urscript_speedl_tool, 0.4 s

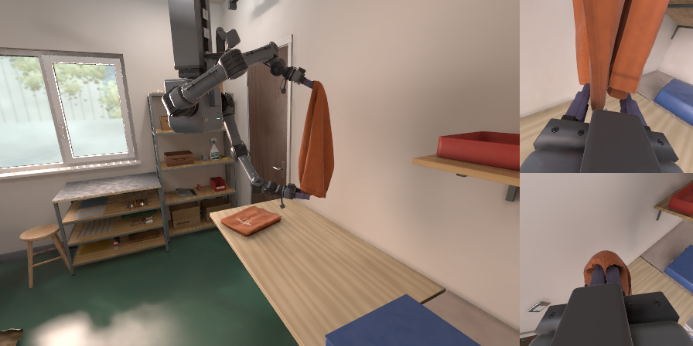R 275 -65 1314, 88 47 -9, -11 0 -99, 7. L 252 487 1272, 95 7 -30, -30 0 -95, 56. Base. Camera 1587, 0 27 96, 100 2 0

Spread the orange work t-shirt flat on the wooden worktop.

speedl(in_tool([0.000, 0.000, 0.000, 0.00, 0.00, 0.00]), a=5) # right
rq_move(238) # right
speedl(in_tool([0.000, 0.000, 0.000, 0.00, 0.00, 0.00]), a=5) # left
rq_move(187) # left
set_base([0.000, 0.000, 0.000])
